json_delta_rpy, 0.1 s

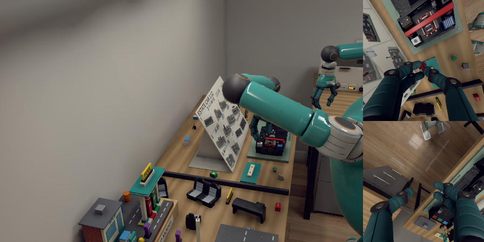R 386 -292 971, 0 -1 -100, 36 93 -1, 40, tips 0 -29 145, 12 28 147, -12 28 147. L 459 75 925, 13 7 -99, -99 1 -13, 0, tips 0 7 146, 12 -12 148, -12 -5 145. Base. Camera -343 1147 1688, 69 -57 -46, -66 -75 -6

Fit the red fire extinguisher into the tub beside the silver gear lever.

{"right": {"grip": 0.31}, "left": {"position": {"x": 13.1, "y": -23.9, "z": 0.1}, "rotation": {"roll": -0.1, "pitch": -0.4, "yaw": -0.8}}}
